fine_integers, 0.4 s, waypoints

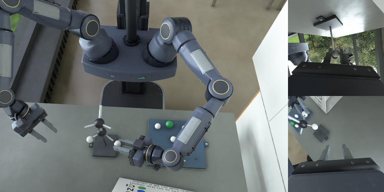R 529 -275 164, 20 51 -84, 71 -66 -23, 40. L 541 -11 123, -32 -89 -32, 88 -40 24, 24. Base. Camera 887 68 1043, -53 1 -85, -4 100 3
52865,-27492,16426,-24769,-9887,-5381,4030,54119,-1074,12348,18255,9639,-10861,2392,0,0,0

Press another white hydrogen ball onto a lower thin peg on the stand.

52869,-27483,16423,-24765,-9884,-5378,4030,53798,-1765,12358,18341,9685,-10868,0,-3,-9,1
